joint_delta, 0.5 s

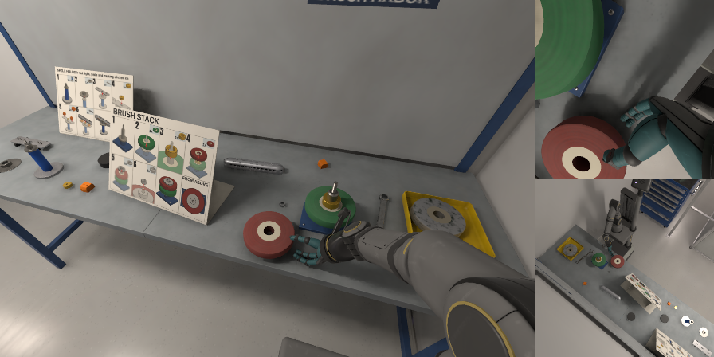R joints -3 4 12 137 55 34 75, 379 200 46, 27 90 -34, -10 -32 -94, 50, tips 13 8 105, 18 71 106, 4 71 106. Torso joints 527. Base. Head 16 43. Camera 19 181 625, 71 20 -68, 27 -96 0

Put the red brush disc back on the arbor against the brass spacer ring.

R466538524458491464554492t500503499i500495499m500496499 E499500
